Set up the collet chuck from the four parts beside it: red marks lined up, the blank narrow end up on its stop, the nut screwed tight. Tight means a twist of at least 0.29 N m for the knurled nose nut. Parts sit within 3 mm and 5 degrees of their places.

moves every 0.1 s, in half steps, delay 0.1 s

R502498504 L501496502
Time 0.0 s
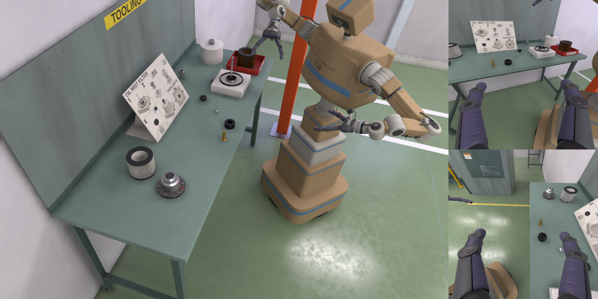C545 R560704620478555420404504529126t500426646i500574647e566678728 L625742543424528559560494580126t500575646i500426647e732733521

R502494504 L502494504
R502486504e493498494 L502486504e494498500
R503474501e489492489 L502474504e492492501
R501464502e489482489 L501462502e490480502
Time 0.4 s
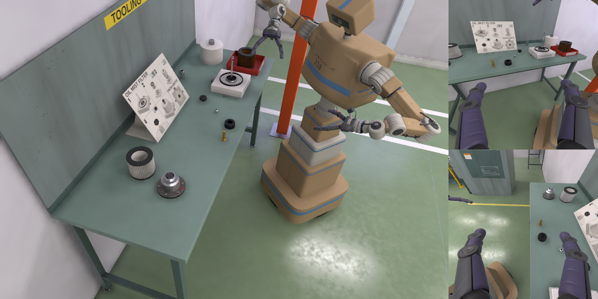C545 R561702620478555420404504529126t500426646i500574647e566678727 L625741543424528559560494580126t500575646i500426647e731733521

R502456504e492472490 L503454501e491472499
R502444504e494466490 L503444501e490468498
R502448504e494466490 L502448504e490466498
R501452502e494464492 L502450504e493462499
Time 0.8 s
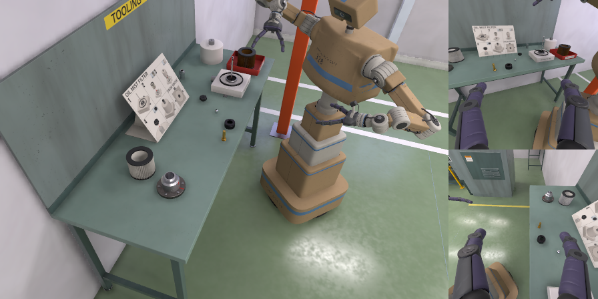C545 R561692620478555419404504529126t500426646i500574647e564673725 L626731543424528559560494580126t500575646i500426647e730728521

R501454502e495464493 L501452502e496460500
R502454504e495464493 L501454502e495462498
R502454504e495464493 L502454504e495462498
R503456501e496464495 L502456504e496462500
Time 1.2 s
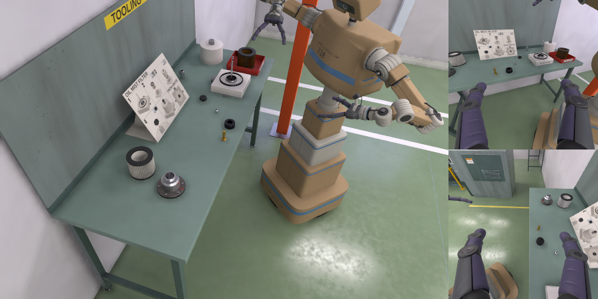C545 R560683620478555420404504529126t500426646i500574647e563665724 L625722543424528559560494580126t500575646i500426647e728721521

R503456501e496464495 L502456504e496462500
R502458504e496464495 L501456502e496462500
R502454504e496464495 L501452502e495460498
R502456504e496464495 L501454502e496460500
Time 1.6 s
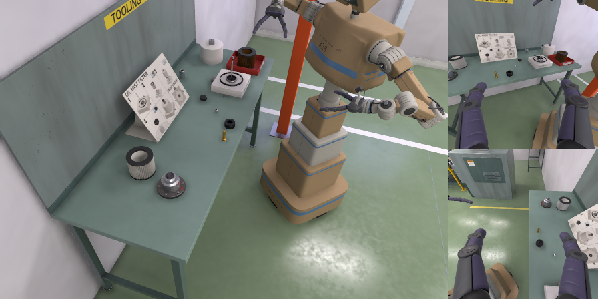C545 R561674620478555420404504529126t500426646i500574647e563657723 L625713543424528559560494580126t500575646i500426647e728713521

R502452504e496462495 L503454503e496460500
R502454504e496462495 L503456503e496460500
R502456504e496464495 L502454504e496460500
R501452502e495462493 L502450504e495458498
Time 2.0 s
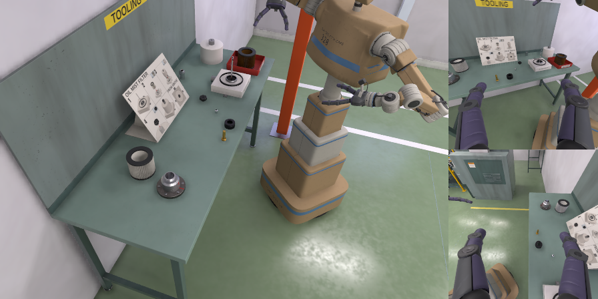C545 R561665620478555420404504529126t500426646i500574647e562649722 L626704543424528559560494580126t500575646i500426647e727705521

R501454502e495464493 L502454504e495460498
R502458504e495466493 L502458504e494464500
R502466504e493472494 L501464502e494466502
R502472504e493478494 L502472504e494472502
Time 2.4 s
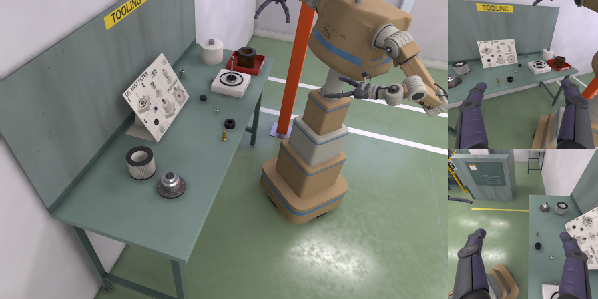C545 R560656620478555420404504529126t500426646i500574647e561642721 L625695543424528559560494580126t500575646i500426647e726697522

R502486504e495492493 L502484504
hold
hold
hold
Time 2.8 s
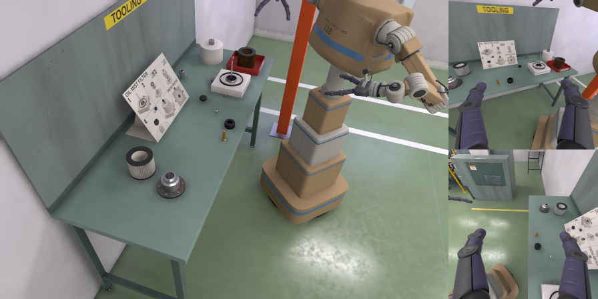C545 R560654620478555420404504529126t500426646i500574647e560639720 L625693543424528559560494580126t500575646i500426647e726694522

hold
hold
B502502500
B505505500
B510510500
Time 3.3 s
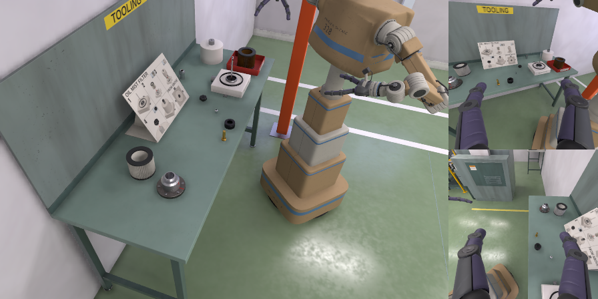C545 R560654620478555419404504529126t500426646i500574647e560639720 L625693542424528559560494580126t500575646i500426647e726694522

B515515500
B520519499
B524524499
B529528499
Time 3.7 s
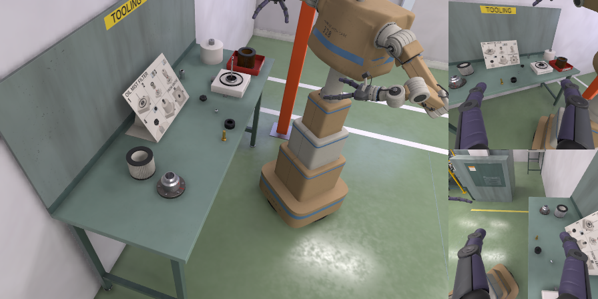C545 R557654610478555420404504529126t500426646i500574647e558639712 L622693533424528559560494580126t500575646i500426647e723693514

B534533499
B537537499
B539540499
B544543499
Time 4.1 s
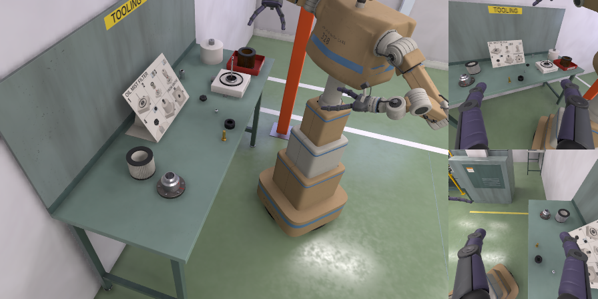C545 R551654592478555420404504529126t500426646i500574647e552639695 L615693515425528559560494580126t500575646i500426647e717693496

R504496498 B545544499
B547546499
B549548499
B550550499
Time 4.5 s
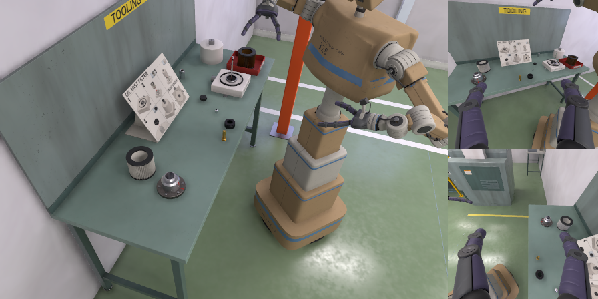C545 R543654567477555420405504530126t500426646i500574647e545639670 L607693489425528559560494579126t500575646i500426647e709694471

B550550499
B550549499
B551549499
B548547499
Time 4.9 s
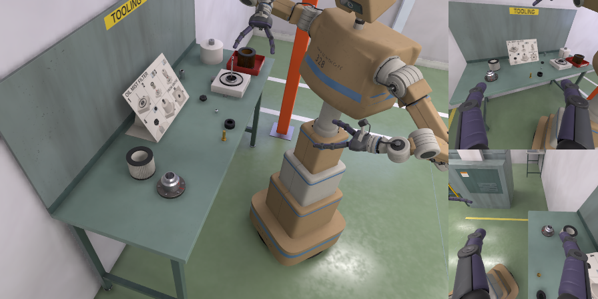C545 R534654539477555420405503530126t500426646i500574647e536639643 L598693461425528560561494579126t500575646i500426647e699694443

B547546499
B544544499
B542542499
B539539499
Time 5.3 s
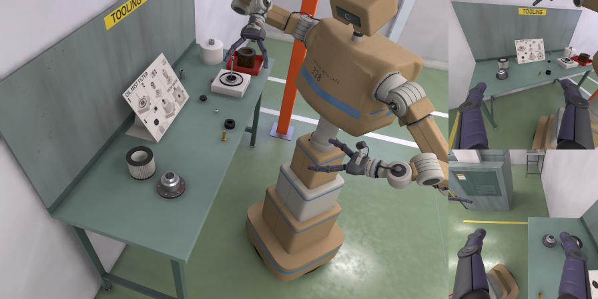C545 R525654514477555420405504530126t500426646i500574647e527639618 L589693436425528560561494579126t500575646i500426647e690694417

L502498504 B536535499
B532531499
B528527500
B523523500
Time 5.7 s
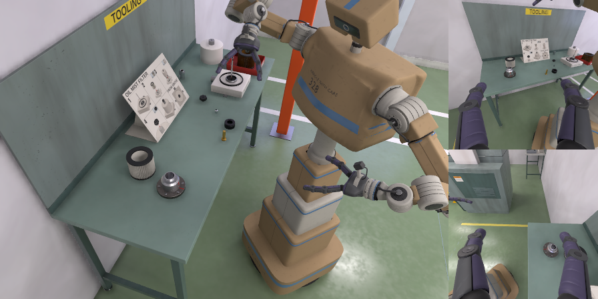C545 R518654495477555420405504530126t500426646i500574647e521639598 L582693417425528560561494579126t500575646i500426647e683694397

B518518500
B513513499
B509509500
hold
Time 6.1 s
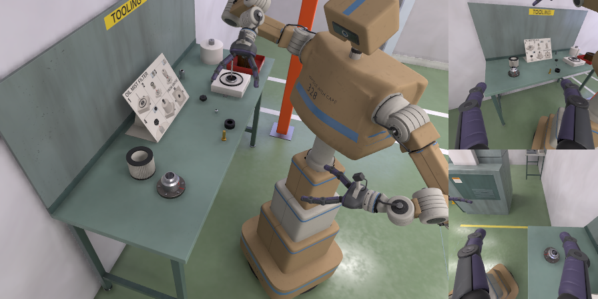C545 R515654486476555420405503530126t500426646i500574647e517639587 L579693408425528560561494579126t500575646i500426647e679694387

hold
hold
R487510516495504487500t500505500i500494500e503518523
R469522528488508472500t500512500i500488500e506544552
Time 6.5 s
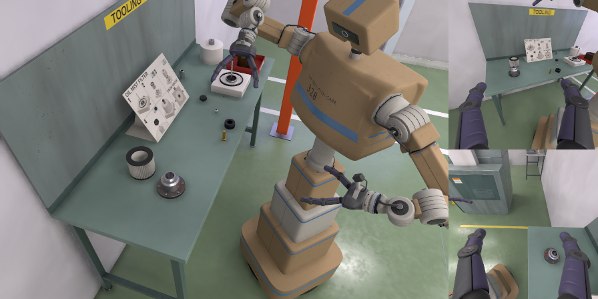C545 R515654485477555420405504530126t500426646i500574647e517639586 L579693407425528560561494579126t500575646i500426647e679694385

R451536544483514453500e514566574
R441546555479516439500t500510499i500490499
R439552562478518431500t500507500i500489500
R440554564478520427500t500506500i500489500
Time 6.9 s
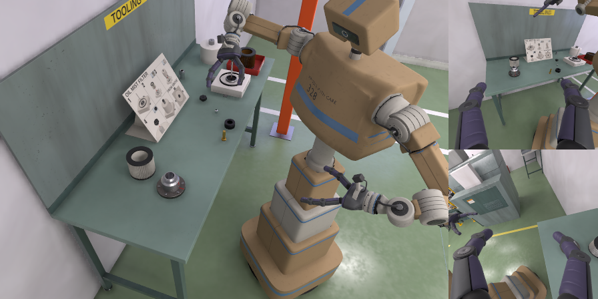C545 R505663494488551415417541537104t500439646i500560647e520650599 L579693407425528560561494579126t500575646i500426647e679694385

R445552560479520424500t500505500i500488500
R448552557481520423500t500506500i500489500
R453552554483520423500t500507500i500489500
R457552553485520422500t500508500i500488500
